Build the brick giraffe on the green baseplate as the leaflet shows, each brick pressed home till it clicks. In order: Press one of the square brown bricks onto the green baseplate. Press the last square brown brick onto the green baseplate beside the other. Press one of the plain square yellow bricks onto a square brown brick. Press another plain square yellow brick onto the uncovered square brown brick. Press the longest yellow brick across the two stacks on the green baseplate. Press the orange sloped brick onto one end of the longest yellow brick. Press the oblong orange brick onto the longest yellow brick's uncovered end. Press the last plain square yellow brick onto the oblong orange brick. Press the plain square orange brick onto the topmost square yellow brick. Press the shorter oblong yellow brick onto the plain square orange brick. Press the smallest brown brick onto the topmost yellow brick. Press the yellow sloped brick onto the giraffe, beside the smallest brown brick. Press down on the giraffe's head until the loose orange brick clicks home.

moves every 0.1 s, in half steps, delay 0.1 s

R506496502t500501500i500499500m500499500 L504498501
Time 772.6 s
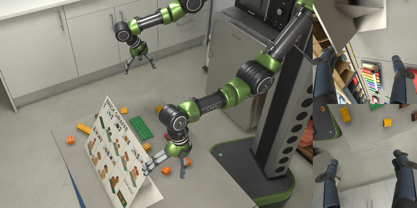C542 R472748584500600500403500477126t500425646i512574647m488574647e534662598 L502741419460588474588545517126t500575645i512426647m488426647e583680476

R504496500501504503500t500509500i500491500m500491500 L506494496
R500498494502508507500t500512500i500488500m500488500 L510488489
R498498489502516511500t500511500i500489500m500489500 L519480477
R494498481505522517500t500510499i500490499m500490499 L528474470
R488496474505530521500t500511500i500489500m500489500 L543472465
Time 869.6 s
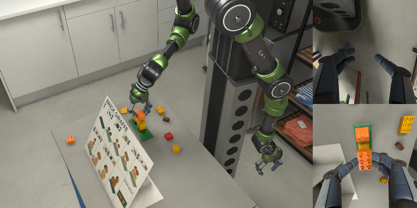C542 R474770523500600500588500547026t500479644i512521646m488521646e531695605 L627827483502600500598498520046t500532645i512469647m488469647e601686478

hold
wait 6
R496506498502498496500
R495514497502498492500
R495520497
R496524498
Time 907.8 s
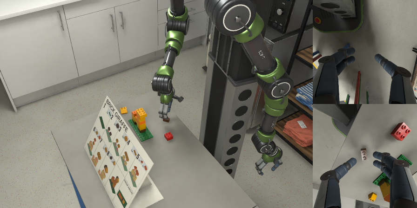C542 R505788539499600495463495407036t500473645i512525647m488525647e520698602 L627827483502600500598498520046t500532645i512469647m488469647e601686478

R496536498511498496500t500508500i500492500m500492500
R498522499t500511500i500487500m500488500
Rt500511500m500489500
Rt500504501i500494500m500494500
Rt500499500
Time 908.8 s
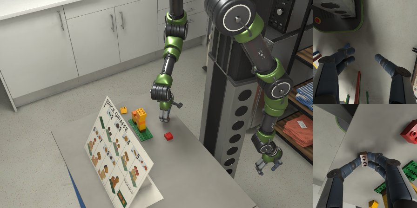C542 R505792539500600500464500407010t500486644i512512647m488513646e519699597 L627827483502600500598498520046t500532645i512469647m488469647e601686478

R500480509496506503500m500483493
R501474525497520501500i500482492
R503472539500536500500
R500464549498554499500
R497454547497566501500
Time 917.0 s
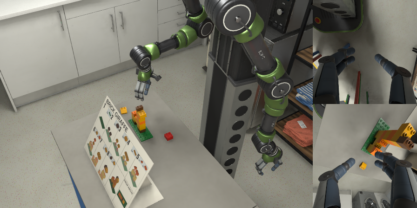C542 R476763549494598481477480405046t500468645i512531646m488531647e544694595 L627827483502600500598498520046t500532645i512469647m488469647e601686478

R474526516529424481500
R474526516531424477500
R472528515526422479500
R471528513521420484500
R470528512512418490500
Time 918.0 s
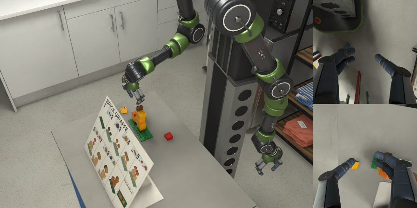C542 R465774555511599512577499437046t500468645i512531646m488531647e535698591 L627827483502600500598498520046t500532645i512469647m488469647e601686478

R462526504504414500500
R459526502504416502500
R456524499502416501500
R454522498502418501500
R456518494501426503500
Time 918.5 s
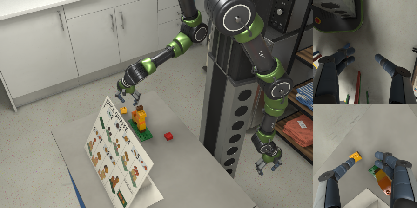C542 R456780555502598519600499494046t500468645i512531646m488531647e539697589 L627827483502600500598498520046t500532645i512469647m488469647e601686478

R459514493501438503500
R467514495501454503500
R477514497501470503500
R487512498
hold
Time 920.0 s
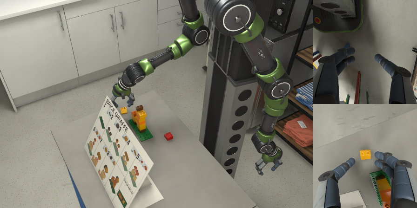C542 R450783554494598519596500527046t500468645i512531646m488531647e540697586 L627827483502600500598498520046t500532645i512469647m488469647e601686478

hold
R500514500t500502500i500497500m500498500
R502528501t500504500m500496500
R502542501t500502500m500498500
R502546501t500505499i500496499m500495499
R502542501t500500501i500500501m500501500
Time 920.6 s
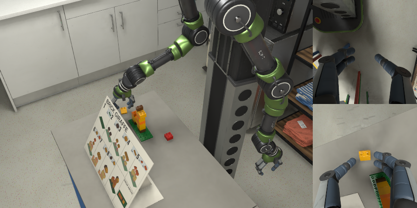C542 R450788554494598519596500527041t500471645i512528646m488528647e539698585 L627827483502600500598498520046t500532645i512469647m488469647e601686478

R502536501t500503500i500497500m500496500
R500522500t500509501i500491501m500496501
R498512499t500505500i500495500
R498506499t500505500i500495500m500495500
Rt500499500i500500499m500495500
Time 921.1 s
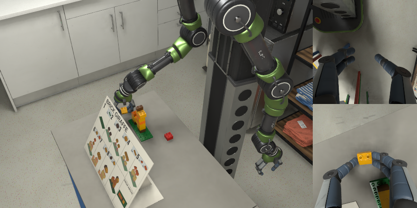C542 R450793555494598520596500527030t500477646i512523647m488525647e537699584 L627827483502600500598498520046t500532645i512469647m488469647e601686478

Rm500494500
R497502501
R497494501m500498500
R497484501t500511496i500493498m500493497
R498462499500498500500t500522492i500485496m500486495
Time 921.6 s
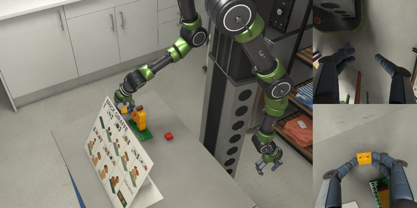C542 R450793555495598519596500527030t500476646i512523646m488522647e538699584 L627827483502600500598498520046t500532645i512469647m488469647e601686478

R503440495t500522491i500484495m500485494
R508418488500496500500t500518493i500485495m500485495
R517402479500494500500
R525392463500492500500
R535390451500492500500t500519492i500482494m500483494
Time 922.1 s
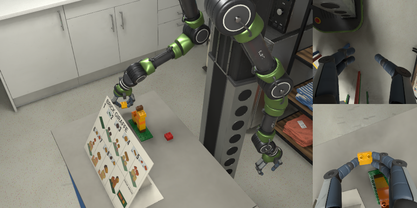C542 R452778552494598519595500530026t500480644i512522646m488522646e542696590 L627827483502600500598498520046t500532645i512469647m488469647e601686478

R542394436500492500500t500522491i500480493m500481493
R551402427501490498500t500524489i500478492m500479492
R556414418501490498500i500477491m500483494
R563424413499490497500
R566438407498490499500i500476491
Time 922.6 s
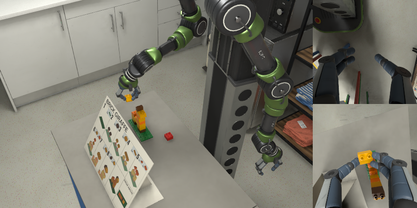C542 R462756538492598519593500536023t500481644i512523646m488519646e534695602 L627827483502600500598498520046t500532645i512469647m488469647e601686478

R567448404498488499500
R563466408501488498500
R555484420501488498500t500521491
R539508443501490498500
R523522467499492497500t500519492i500478491m500485494
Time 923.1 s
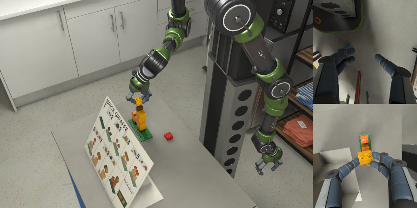C542 R475748519490598518590501544023t500481643i512523647m488519646e519699599 L627827483502600500598498520046t500532645i512469647m488469647e601686478

R510522485t500513495i500482493m500489496
Rt500513496
hold
R499502502500500500500t500515495
hold
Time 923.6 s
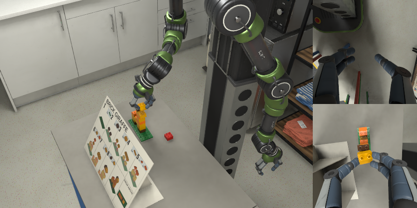C542 R477751516491598517588500547024t500480644i512523646m488519645e518699598 L627827483502600500598498520046t500532645i512469647m488469647e601686478

hold
R498500499
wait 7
R496502498498504490500
R495502497494510479500
R490502497494514472500
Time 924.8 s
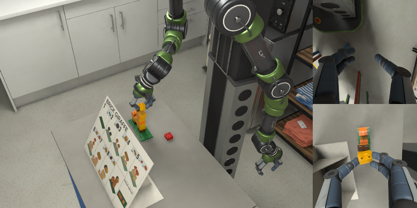C542 R477751516494598517589498546024t500480644i512523646m488519645e519699597 L627827483502600500598498520046t500532645i512469647m488469647e601686478

R490502497494514472500
R492502498494510481500t500515495i500481493m500490497
hold
hold
R500500500
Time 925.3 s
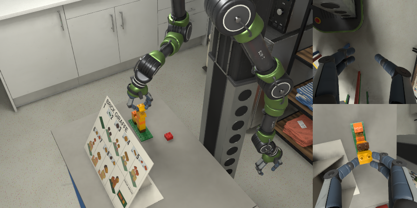C542 R476752516509599513591487539024t500480644i512522646m488519645e522700594 L627827483502600500598498520046t500532645i512469647m488469647e601686478

hold
hold
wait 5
R499506502501500498500
R499512502
R497518501
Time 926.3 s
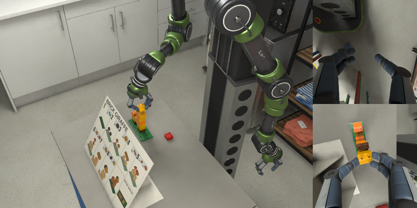C542 R476752516510599513591486539024t500480644i512522646m488519645e522700594 L627827483502600500598498520046t500532645i512469647m488469647e601686478

R497520501
R497518501t500514495i500481492m500491497
R498516504
R498514504
R499512502
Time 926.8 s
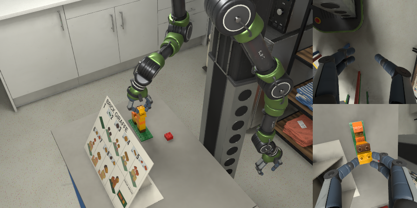C542 R476756516510599513591486539024t500480644i512522646m488519645e522700594 L627827483502600500598498520046t500532645i512469647m488469647e601686478

R498508499
R498508499
R500508500
R499510502
R499514502t500517494i500478491m500489497
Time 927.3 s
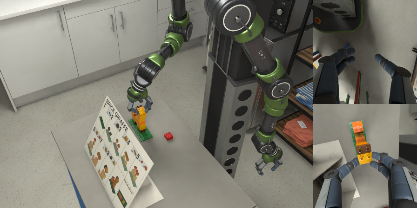C542 R476757516510599513591486539024t500480644i512522646m488519645e522700594 L627827483502600500598498520046t500532645i512469647m488469647e601686478

R499516502t500520493i500476490m500487496
R500518504t500522491i500475489m500485495
R500518504
hold
R500518504t500524489i500479493m500482494
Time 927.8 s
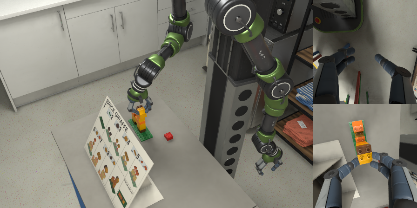C542 R476758516510599513591486539023t500480644i512522646m488519645e522700594 L627827483502600500598498520046t500532645i512469647m488469647e601686478

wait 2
R500512504t500512496i500489497m500491498
R500508504t500499500i500499500m500499500
R499504502t500498500i500501500m500501500
R499502502t500497500i500502500m500503500
R499500502t500497500i500503499m500505500
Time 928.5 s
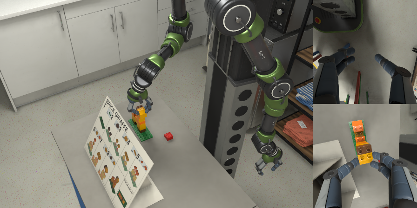C542 R476758516510599513591486539027t500478644i512525646m488520645e522700594 L627827483502600500598498520046t500532645i512469647m488469647e601686478

R499494502t500492501i500507500m500510501
R500480500t500491501i500507500m500511502
R501462503t500493501i500504500
R510448516t500496501m500503501
R523442536
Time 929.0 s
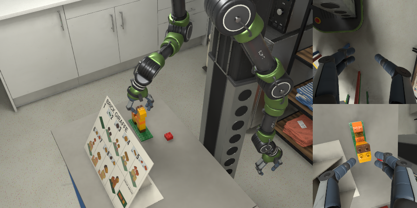C542 R477753517510599513591486539045t500469645i512531646m488531647e522699595 L627827483502600500598498520046t500532645i512469647m488469647e601686478

R539444561
R551450583i500500501
R558458595
R561466599
R556478590
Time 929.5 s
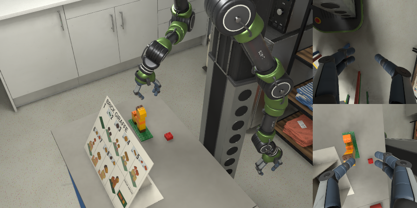C542 R487743533509599513591486539046t500468645i512531647m488531647e527691614 L627827483502600500598498520046t500532645i512469647m488469647e601686478

R549488577
R534502557
R524512538
R513512520
hold
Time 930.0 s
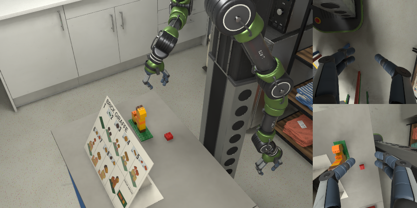C542 R495743545510599513591486539046t500468645i512531647m488531647e525682629 L627827483502600500598498520046t500532645i512469647m488469647e601686478

hold
hold
R490490488497498501500t500504500i500495500m500496500
R478480476496496505500t500512500i500487500m500488500
R459478456492496507500t500512500m500488500
R442486436490496506500t500512500i500487500m500488500
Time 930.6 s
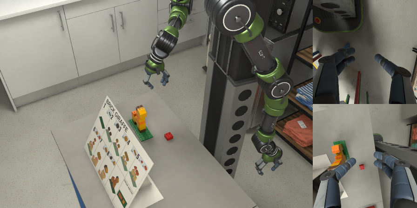C542 R492741543508599511591489541028t500477646i512522647m488522647e527683626 L627827483502600500598498520046t500532645i512469647m488469647e601686478

R427498417489494508500t500503499i500496499m500497499
R420510409489494508500t500512496i500490497m500491497
R422520413489494508500t500502500i500498500m500498500
R432528424490494506500t500510497i500492498m500493498
R452534448490496506500t500498502i500500501m500501502
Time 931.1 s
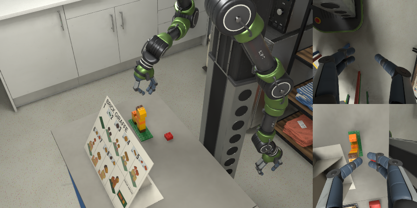C542 R479742527503600504589496544010t500486644i512513646m488514645e530694607 L627827483502600500598498520046t500532645i512469647m488469647e601686478

R470536470493496505500t500503499i500497499m500497500
R488526488t500510496i500491497m500492497
Rt500498501i500502501m500500501
R498504499
Rt500496503i500501502m500501502
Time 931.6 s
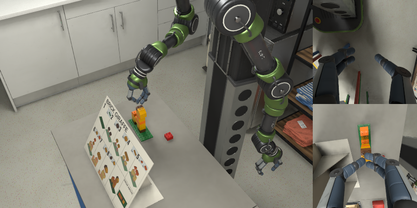C542 R474747521500600501588500547001t500491643i512508645m488510645e530695604 L627827483502600500598498520046t500532645i512469647m488469647e601686478

Rt500501502i500497501m500497501
Rt500503501m500495500
Rt500504500i500495500m500495500
Rt500505500i500496500m500495500
Rt500506497i500495498m500495498
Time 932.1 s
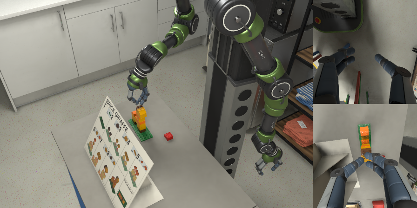C542 R473748521500600501589500547000t500491645i512506647m488507647e530695604 L627827483502600500598498520046t500532645i512469647m488469647e601686478

Rt500515492i500488494m500488494
Rt500523486i500482490m500482490
Ri500483491
Rt500513493i500489495m500489495
Rt500505498i500494498m500495498
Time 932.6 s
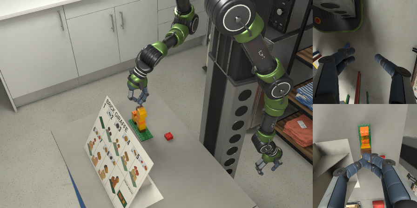C542 R473748521500600501589500547000t500498643i512502645m488503645e530695604 L627827483502600500598498520046t500532645i512469647m488469647e601686478

Rt500499500i500499500m500500501
Rt500497502i500501501m500502501
hold
Rt500499500i500501500
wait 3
R501504498
R501510498498500499500
R501516498m500499500
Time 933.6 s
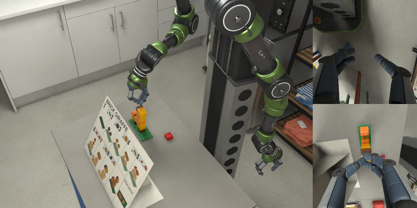C542 R474748521500600501589500546000t500495643i512504646m488504646e530695605 L627827483502600500598498520046t500532645i512469647m488469647e601686478

R501518498i500499500
R500518500
R500518500
R498518499
R498516499
